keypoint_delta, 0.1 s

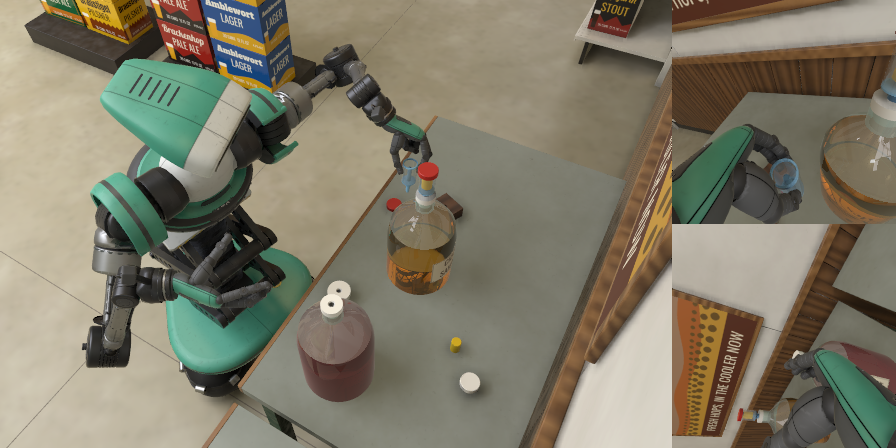R -218 875 599, 78 -17 59, 61 34 -71, 96, tips 15 -12 123, 21 106 124, 4 106 125, -13 107 122, -28 104 102. L 126 1021 964, 2 91 -41, -99 -2 -10, 29, tips 16 -23 124, 23 -66 125, 6 -68 125, -10 -41 57, -21 -40 52. Base. Camera 1252, -4 79 62, 100 5 0

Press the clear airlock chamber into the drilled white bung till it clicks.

R500500500 L467472472503499504474499495t501483496i499508498m500508497r500500500l500500500 B500500500
